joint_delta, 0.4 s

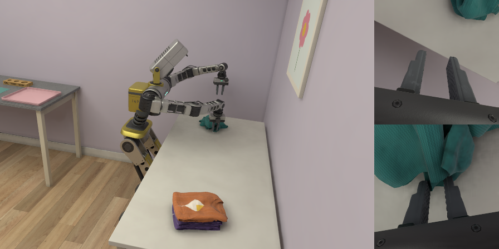R joints 81 -21 -93 42 -90 77 -44, 456 178 805, -4 15 -99, 96 29 0, 20. L joints 101 68 -82 84 -87 108 -56, 445 427 1002, 0 -1 -100, -96 -28 0, 29. Torso joints 335. Base. Camera 530 -1844 1735, -13 90 -41, 98 18 8

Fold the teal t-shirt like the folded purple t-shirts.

R493497496495497494497500 B500500500
